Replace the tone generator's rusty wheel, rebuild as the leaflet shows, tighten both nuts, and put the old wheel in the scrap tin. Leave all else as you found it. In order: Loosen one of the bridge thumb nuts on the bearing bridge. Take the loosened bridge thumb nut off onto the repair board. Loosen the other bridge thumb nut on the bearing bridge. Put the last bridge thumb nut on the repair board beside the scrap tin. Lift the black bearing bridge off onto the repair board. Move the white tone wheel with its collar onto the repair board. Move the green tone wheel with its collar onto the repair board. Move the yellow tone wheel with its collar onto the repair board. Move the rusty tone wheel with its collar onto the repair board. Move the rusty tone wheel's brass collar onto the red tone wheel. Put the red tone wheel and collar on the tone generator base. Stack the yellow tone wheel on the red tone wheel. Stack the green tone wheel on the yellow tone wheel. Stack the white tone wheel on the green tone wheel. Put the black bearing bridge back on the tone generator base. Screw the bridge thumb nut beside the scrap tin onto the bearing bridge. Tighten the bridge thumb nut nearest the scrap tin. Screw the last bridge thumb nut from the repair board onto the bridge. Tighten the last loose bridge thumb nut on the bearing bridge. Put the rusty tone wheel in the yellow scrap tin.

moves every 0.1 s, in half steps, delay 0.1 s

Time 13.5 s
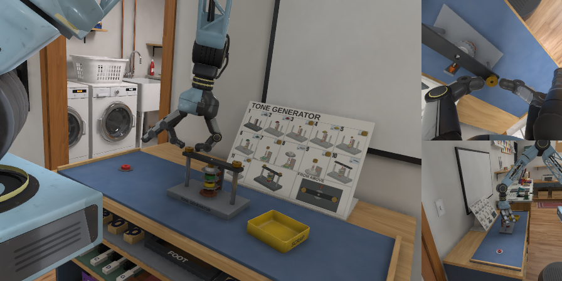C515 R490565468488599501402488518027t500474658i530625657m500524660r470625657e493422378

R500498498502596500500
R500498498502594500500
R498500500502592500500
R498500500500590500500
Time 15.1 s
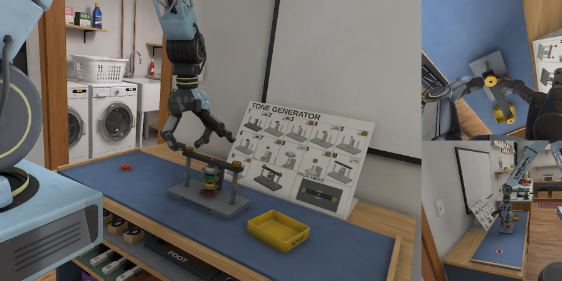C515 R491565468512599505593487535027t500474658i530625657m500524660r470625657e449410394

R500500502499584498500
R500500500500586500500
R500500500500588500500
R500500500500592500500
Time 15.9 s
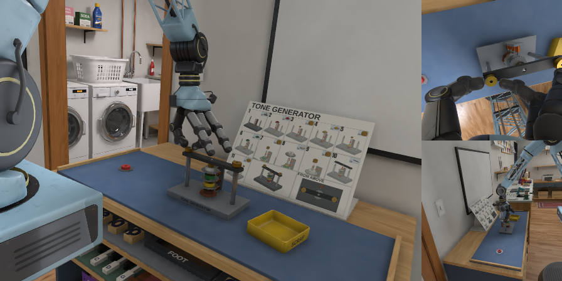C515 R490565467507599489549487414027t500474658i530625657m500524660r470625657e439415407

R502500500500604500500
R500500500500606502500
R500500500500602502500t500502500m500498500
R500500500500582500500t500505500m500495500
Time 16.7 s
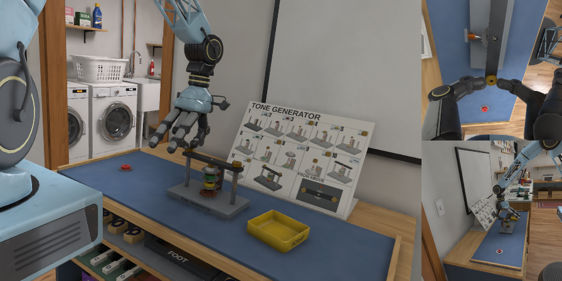C515 R490565467493599489446487417017t500478658i530625657m500519660r470625657e432420414

R500500500t500500499i500498502m500496498r500498502
Rt500503497i500493506m500492495r500493506
Rt500506497i500493506m500489494r500493506
Ri500492506r500492506
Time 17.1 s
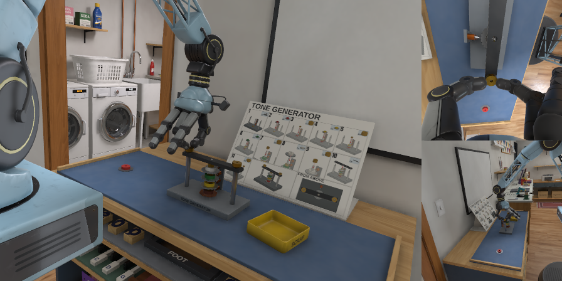C515 R490565467493599489446487417017t500478657i530619661m500518660r470619661e432420415

R500500500500494500500t500507497i500492506m500488494r500492506
R500500500500474500500i500492506m500487494r500492506
R500500500498448500500i500492505r500492505
R500500500498420500500i500492505r500492505
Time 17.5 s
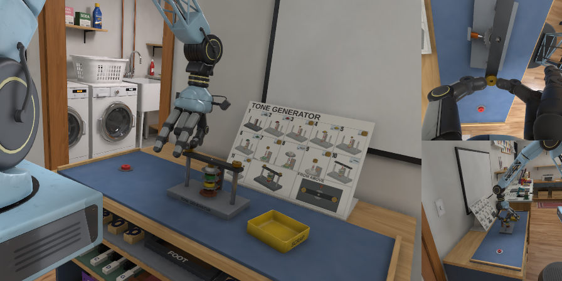C515 R490565467496599488464487407016t500478657i530610668m500518661r470610668e432420414

R500500500500402500500i500492505r500492505
R500500500500394500500i500492505r500492505
R502500500500392500500i500493504r500493504
R502500500500396500500
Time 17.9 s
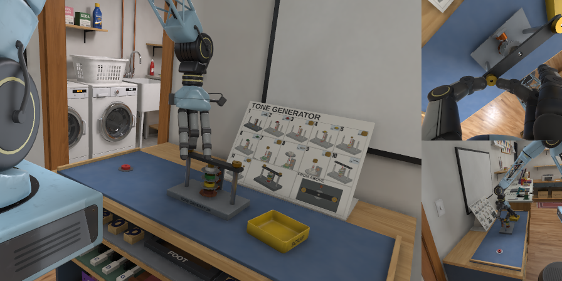C515 R490565467506599488541487410016t500479657i530600674m500518661r470600674e435416409

R502500500500398500500
R502500500500400500500
R502500500500406500500
R502500500500410500500
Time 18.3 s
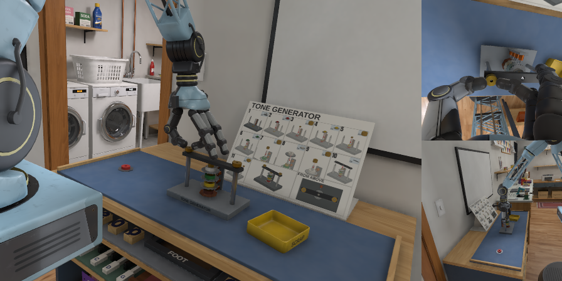C515 R490565467512599496592487463016t500478657i530598675m500518661r470598675e440413402

R502500500498412500500
R502500500498412500500
R502502500500416500500
R502502500500420502500
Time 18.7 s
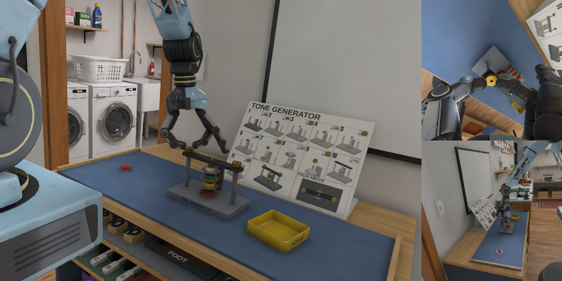C515 R490565467513599504595486528016t500478657i530598675m500518661r470598675e446410396

R502502500500420502500
R502502500500422500500
R502502500500424500500
R502502500500424500500e551502476
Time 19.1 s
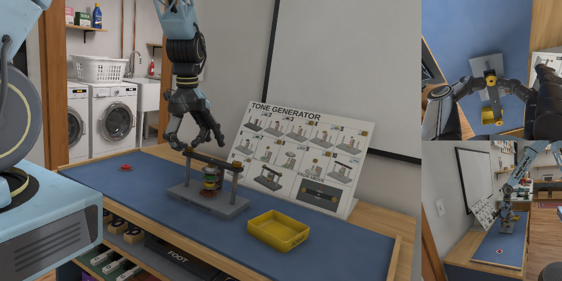C515 R490565468509599510562486577016t500478657i530598675m500518661r470598675e454409390

R502502500500424502500
R502502500500422502500
R502502500498422500500
R502502500500422500500
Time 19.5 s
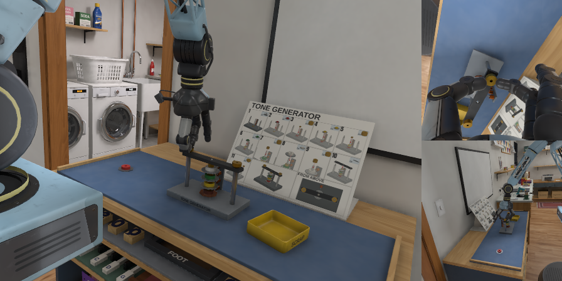C515 R490565468502599513507487599016t500478658i530598675m500518661r470598675e464410385

R502502500500422502500
R502504500500420502500i500498500m500488493r500498500
R502504500498418500500
R502504500498416501500i500498501r500498501
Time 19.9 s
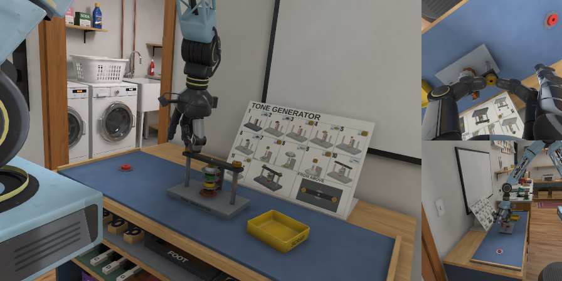C515 R490564468494599511448487585016t500478658i530596675m500518661r470596675e475413381

R502504500500412502500
R502504500500410502500
R502504500500406502500
R502504500498402500500
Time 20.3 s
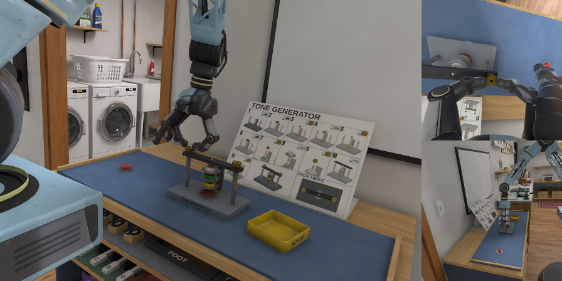C515 R490564468488599504406487532016t500478658i530596676m500518661r470596676e488418379

R502504500498400500500
R500504500498396501500
R500504500500394502500
R500504500500394502500
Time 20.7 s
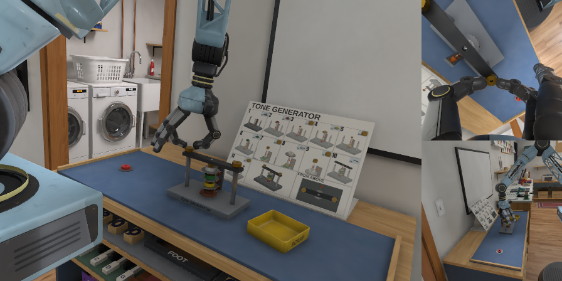C515 R490564468489599494412487455016t500479657i530596676m500518661r470596676e498425379

R500504500498394500500e546538505
R500504498498394500500
R502504499498396500500
R502504499498412500500
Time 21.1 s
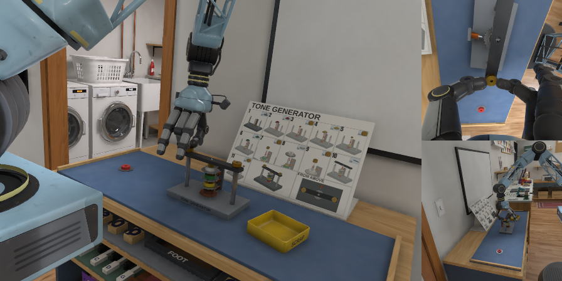C515 R490564468497599488472488405016t500479657i530596676m500518661r470596676e507432380

R502504499498434501500t500505497i500499500m500489494r500499500
R502504499500464502500t500502499m500495498
R502504499500490500500t500499500i500501500m500501500r500501500
Ri500501500r500501500
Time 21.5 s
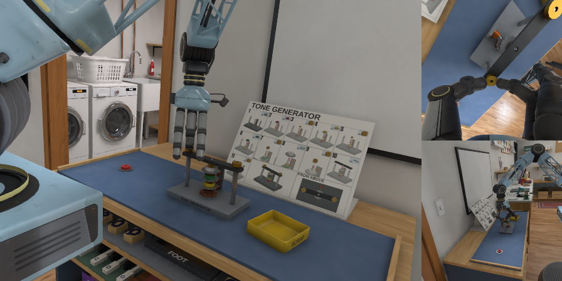C515 R490564468501599488504488401017t500478657i530595676m500518660r470595676e509435380

Rt500499500
Rt500498500m500502500
Rt500497500m500503500
Rt500494500m500505500
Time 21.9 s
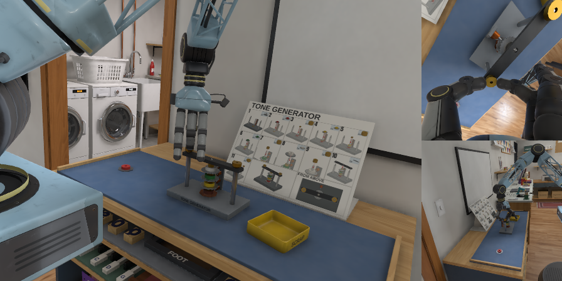C515 R490565467501599487503487401020t500477657i530596676m500520660r470596676e509435380

Rt500496500i500505497r500505497
Rt500498500i500515491r500516491
R500500500500518500500t500500501i500517490r500517490
R500500500500542500500i500518488r500516489
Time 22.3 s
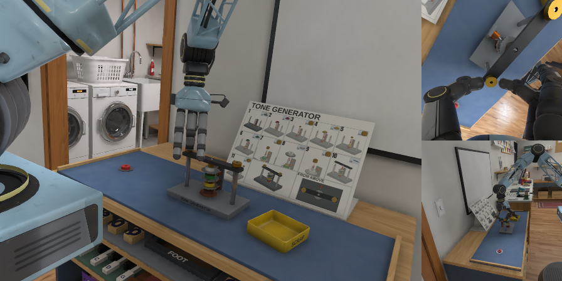C515 R490565467500599487497487401028t500473657i530608669m500524660r470609669e509434380

R500500500500568500500i500514490r500513490
R500500500500592500500i500510492r500511491
R500500500502604500500i500506495
R500498498502606500500r500504497
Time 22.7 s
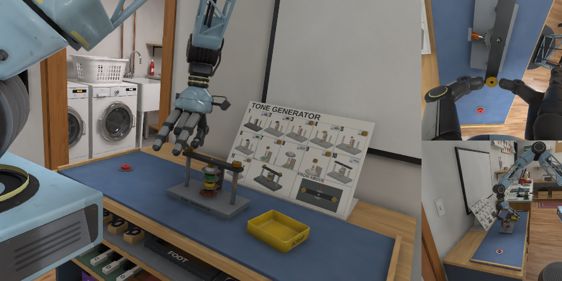C515 R490565468493599490438487423028t500473658i530623659m500524660r470623658e503430380

R500498498502606500500i500502498
R500498500502606500500
R500498500502606500500
R500498498500604500500
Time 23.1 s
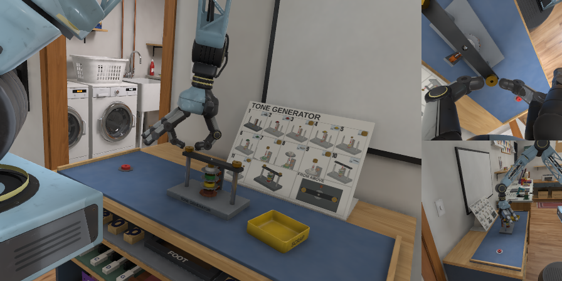C515 R490565468487599499401487493028t500473658i530624657m500524660r470625657e493422379

R500500498500600500500
R500500500502596500500
R500498500502592500500
R500498498502590500500
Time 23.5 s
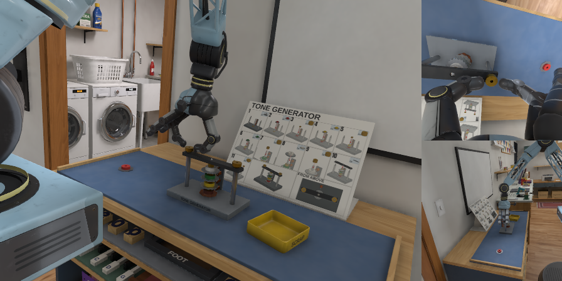C515 R490565468490599508423487562028t500473658i530624657m500524660r470625657e482416380

R498500500502588500500
R498498500500584498500
R500498500500582498500
R500498500500580500500
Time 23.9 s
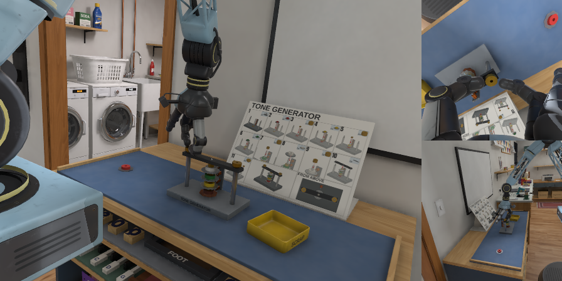C515 R490565468497599513478487597028t500473658i530624657m500524660r470625657e470411383

R500500498500578500500
R500500500500578498500
R498498501500576498500
R498498501500576500500
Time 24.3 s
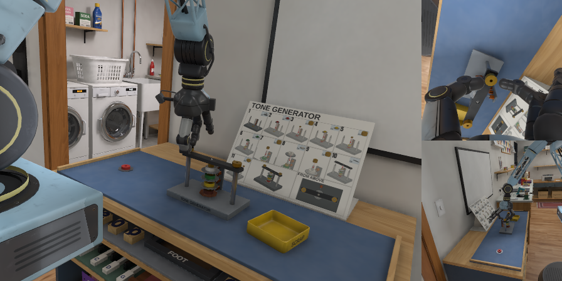C515 R490565468505599512537487592028t500473658i530624657m500524660r470625657e459409387

R500500500500576500500
R500500500500576498500
R498498501500578498500
R498498501500578500500
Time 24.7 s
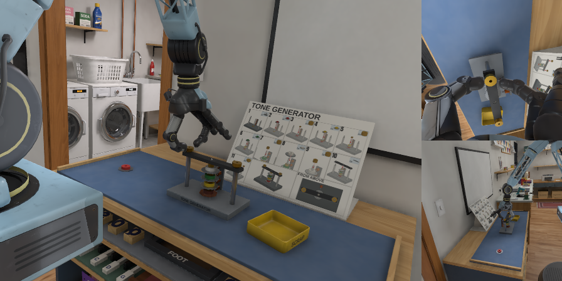C515 R490565468511599508582487556028t500473658i530624657m500524660r470625657e450409393

R500500500500578500500
R500502500500582500500e471508526
R500500500498584500500
R500500500498586500500
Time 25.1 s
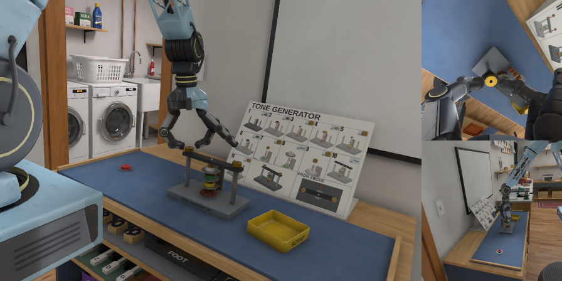C515 R491565468513599500599487497028t500473658i530625657m500524660r470625657e444411398

R500500502500590498500
R500500500500592498500
R500500500500596500500
R500500500500598500500
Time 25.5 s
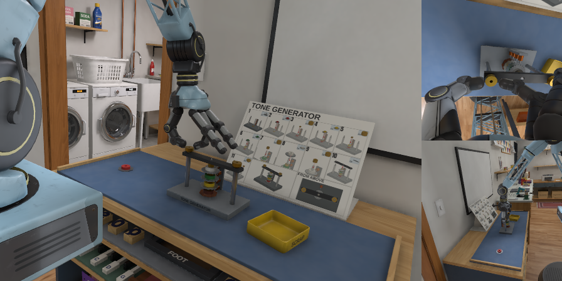C515 R490565467510599492572487432028t500473658i530625657m500524660r470625657e437414405

R500500500500602500500
R500500500500604502500
R502502500500606502500
R502502500500606500500e490516522
